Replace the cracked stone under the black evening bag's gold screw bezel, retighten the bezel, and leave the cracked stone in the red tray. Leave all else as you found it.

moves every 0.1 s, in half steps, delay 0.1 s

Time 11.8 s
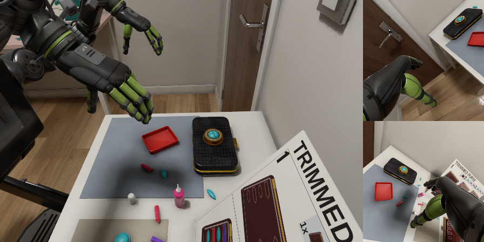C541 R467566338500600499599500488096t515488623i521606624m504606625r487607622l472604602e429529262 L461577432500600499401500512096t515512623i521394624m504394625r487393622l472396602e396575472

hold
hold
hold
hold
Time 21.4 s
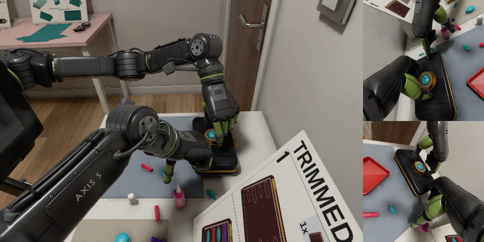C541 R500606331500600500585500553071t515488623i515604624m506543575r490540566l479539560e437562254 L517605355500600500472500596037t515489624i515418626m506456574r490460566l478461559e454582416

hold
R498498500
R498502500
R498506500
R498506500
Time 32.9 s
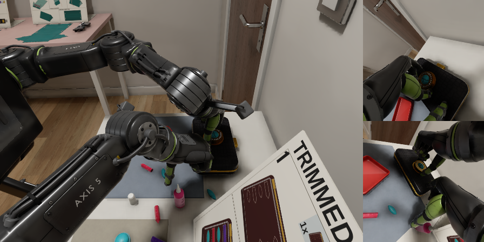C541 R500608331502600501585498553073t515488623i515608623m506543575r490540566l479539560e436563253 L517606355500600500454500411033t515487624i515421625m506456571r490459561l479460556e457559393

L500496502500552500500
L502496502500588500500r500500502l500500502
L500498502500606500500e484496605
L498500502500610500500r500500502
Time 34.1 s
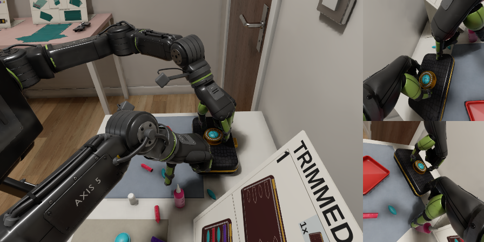C541 R500608331502600501585498553073t515488623i515608623m506543575r490540566l479539560e436563253 L517605356500600500436499577033t515486624i515421625m506456574r490459566l479461559e450565429

L500498500500566500500t500495500i500505500
L498498498500538498500
L498498500500504498500t500499500i501501500
L498498502500464500500t500496500i501504500m500500499e491486523
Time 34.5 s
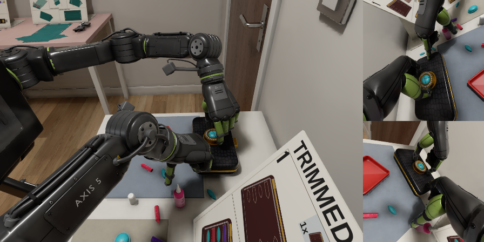C541 R500608331502600501585498553073t515488623i515608623m506543575r490540566l479539560e436563253 L517605355500600500470500595030t515484624i514423626m506456574r490459566l479461559e453569423

L498498502500432500500t500492499i501509499m500500497r500500497l501499498
L498498500500418500500t501489498i501512498
L498498500500414500500t502490499m500500497l501500497
L498498500500414500500t502488499i501513498m500500497r499500497l500500498
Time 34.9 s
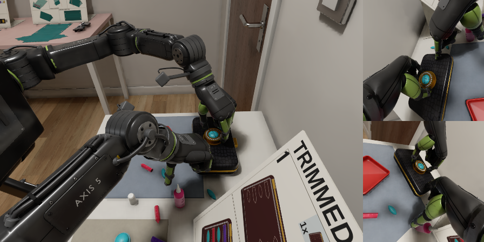C541 R500608331502600501585498553073t515488623i515608623m506543575r490540566l479539560e436564253 L517606356500600500427500569028t514483624i515423625m506456571r491459563l479460557e450565429

L498498498500412500500m500500497l500500498
L498498498500404500500m500500497r500500497l500500498
L498498498500398500500m500500497r500499497l500499498
L498498498500392500500
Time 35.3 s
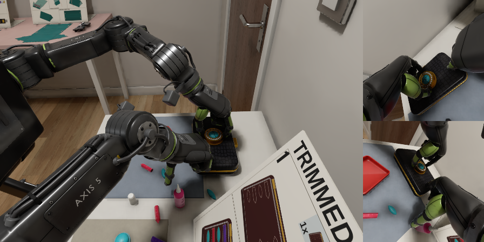C541 R500608331502600501585498553073t515488623i515608623m506543575r490540566l479539560e436564253 L517605356500600500400500507028t514483625i515424625m507456567r490459560l479460555e451559425

L500498498500388500500t503488498m500500497r500499497l500499498
L500498498500388500500
R496508500 L498498498502398500500
Ri501502499 L498498498502414502500i501510498m500499498r500499499l500499498e509502404
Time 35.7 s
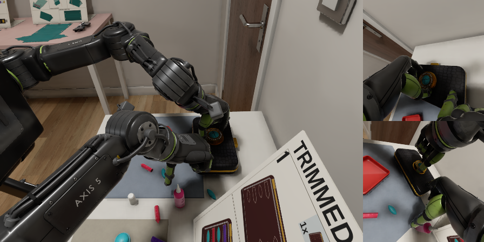C541 R500608331502600501585498553073t515488623i515608623m506543575r490540566l479539560e436564253 L517605356500600499427500432029t514484624i515425625m507456564r490458557l478459552e456558407

R496510500 L498500498500444502500t502493499i501505499m500499499l500500499
L498500500500478500500t500501500i500501500m500500501r500500501l500500501
L498498500502524500500t500503500i500498500r500501501
Ri501501499 L500498500502572500500t500504500i500498500
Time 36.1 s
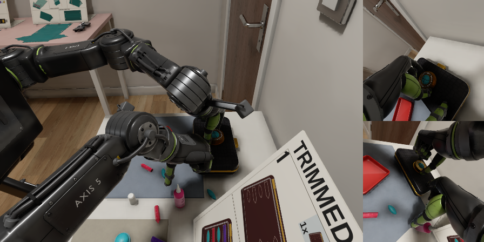C541 R500608331502600501585498553073t515488623i515609622m506543575r490540566l479539560e436563253 L517605355500600500451500413030t514485624i514423625m507456564r490458557l478459552e457558394

L500498502500602500500e488492603
Ri501500499 L498498502500610500500
L498498502500610500500t501500500i500499500m500500501r500500501l500501501
L500498500500612500500m500501503r500500502l500500501e476516588
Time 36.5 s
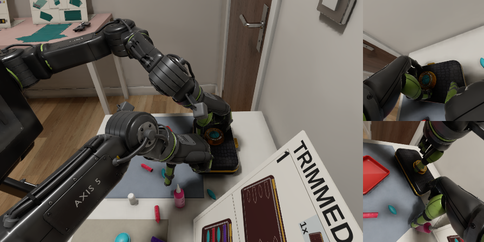C541 R500608331502600501585498553073t515488623i515609622m506543575r490540566l479539560e436564253 L517605355500600501405500469034t514488624i514421625m507456565r490459558l478459553e455557412

L500500500498606500500l500500501
Ri501500500 L498498500498596500500m500500503r500500502l501500502e482512548
L500498500498588500500
L500496500498586500500m500500501r500501501
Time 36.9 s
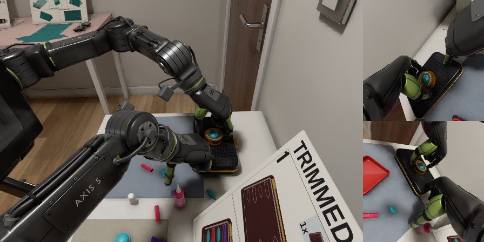C541 R500608331502600501585498553073t515488623i515608623m506543575r490540566l479539560e436563253 L517605355500600501410499544034t514487624i514420625m506457568r490459560l478459555e450561427

L500498500500586500500l500501501
L500498500500582500500
Ri502500500 L500500500498576500500
L498500500498556498500t501495500i501500500m500500506r500500505l501501504
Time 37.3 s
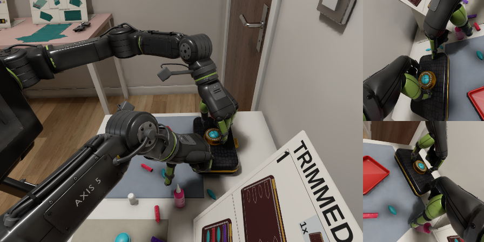C541 R500608331502600501585498553073t515488623i515608623m506543575r490540566l479539560e436563253 L517605355500600500453499588034t515487624i514420625m507457569r490460561l478460556e451566427

hold
Ri501500500 L498498500500486500500t500495500e499488506
L500498500502446502500t500499500i500502500
L500496500500422500500t500495500i500507500m500500498r500500499l500499499
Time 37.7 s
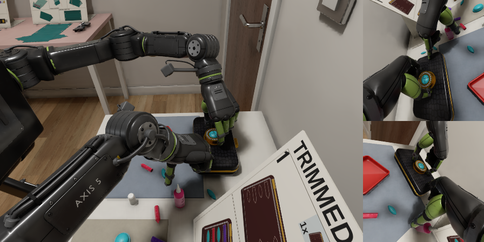C541 R500608331502600501585498553073t515488623i515608623m506543575r490540566l479539560e436564253 L517606356500600500459500591030t515483624i515420625m506457574r490460566l479461560e452567424

L498496500500416500500t501491499i501511499m500500497r500500497l500500497
L498498500500416500500t501489498i501511499m500500497l501500497
Ri502499500 L498498500500412500500t502488498i501512498m500500497r500500497l501500497
L498498498498406500500i501512498m500500497r500500497l501499497
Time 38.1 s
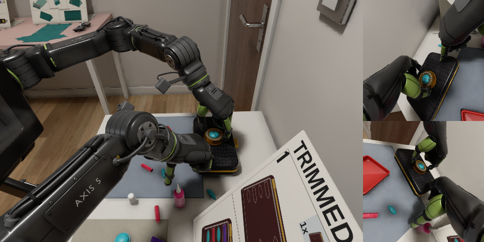C541 R500608331502600501585498553073t515488623i515608623m506543575r490540566l479539560e436564253 L517605356500600501414499550027t514482624i516422625m507457571r491460563l479461557e449561429

L498498498498400500500m500500497
R496510500 L498498498500396500500m500500497r499500497l500500498
L498500498500390502500m500500497l500500498
L498498498500388502500i500511499m500500497r500499497l500500498
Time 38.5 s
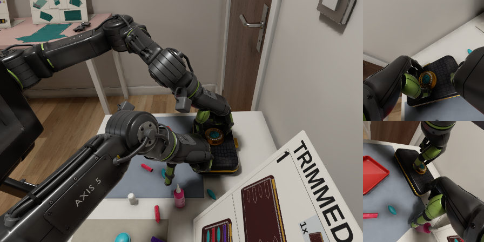C541 R500608331502600501585498553073t515488623i515608623m506543575r490540566l479539560e436564253 L517605356500600499403500476028t514482624i516423625m507457568r490460559l479460554e452557420

L498498498502392502500
L498500498502404502500m500500497r500499498l500499499
L496500500500426502500t502491499i501507499m500499498e505502420
L496500502500458500500t501497500i501503500m500500501r499500500
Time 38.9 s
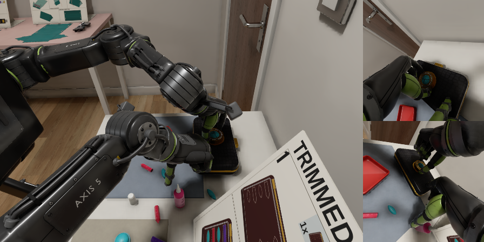C541 R501608331502600501585498553073t515488623i516608623m506543575r490540566l479539560e436564253 L517605355500600500445500417028t514483624i515423625m507457564r490459557l479460552e456557398

Ri501500500 L498500502500488500500t500501500i500499500r500501501l500501501
L498500502500500502500t500503500i500497500
hold
Ri500499500
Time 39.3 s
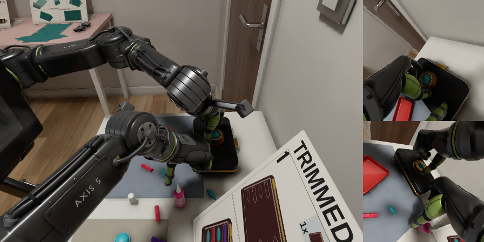C541 R500608331502600501585498553073t515488623i516608623m506543575r490540566l479539560e436563253 L517605356500600500454500411032t514485624i515421625m507457566r490460558l478460553e456557393

Li500500499
Li500501500m500500503r500500503l501500502
L500498498500504500500t501500500i500500501m500500506r500500504l501501503
L502498496500516500500i500500501m500500506r500501503l500500504
L502498498500552500500m500500505r500500502l500500503
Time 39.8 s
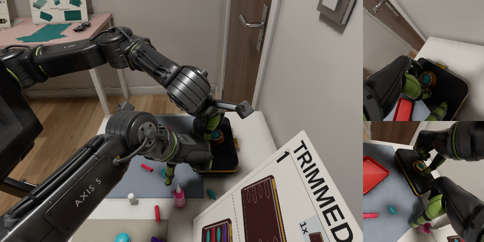C541 R500608331502600501585498553073t515488623i515608623m506543575r490540566l479539560e436563253 L517605355500600500451500413033t514486624i515420626m507457570r490460561l479461555e456557393

L500498500500590500500r500500502l500500503
L500498504500606498500r500500502e486496607
Ri501500500 L500498502498608498500r500500502l500500502
L498498500498610500500r500500502
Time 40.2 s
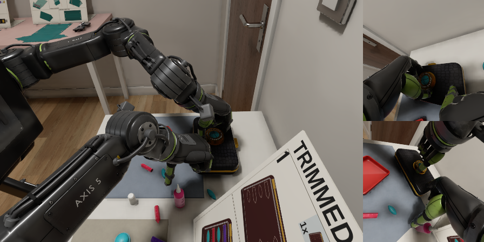C541 R500608331502600501585498553073t515488623i515608623m506543575r490540566l479539560e436563253 L517605355500600501408500461032t515486624i515421626m507457573r490460564l479461559e455556409

L498498500500608500500e477518578
L500496500500600500500r500499501
L500498500498594500500m500500501
Ri502500500 L502498500498590500500r500500501
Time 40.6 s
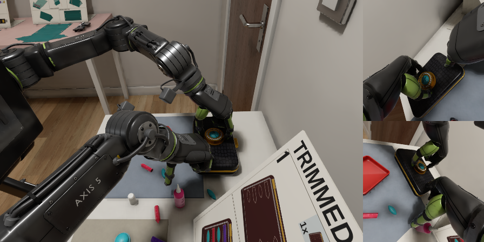C541 R500608331502600501585498553073t515488623i515608623m506543575r490540566l479539560e436563253 L517605355499600501408499538032t515486624i515421626m507457574r490460565l478461560e451559426

L502498500498586500500
L500498500498584500500
L498500500500576498500e511518475
L498498500500566498500t500495500i500505500
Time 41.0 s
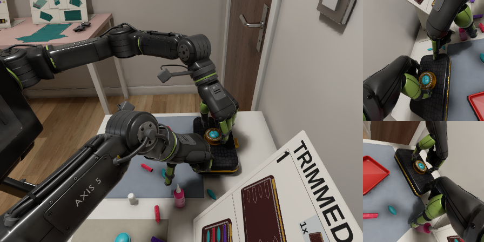C541 R501608331502600501585498553073t515488623i515608623m506543575r490540566l479539560e436563253 L517605355499600500448500586032t515486624i515421626m507457574r491460566l478461560e451566427

L498498500500538500500
L500500498500504500500t500499500i500502499
L500498500500466500500t500495499i501506499m500500499r500500499l500500499
L498498502500432500500t500490498i501510498m500500497r500500497l501500497
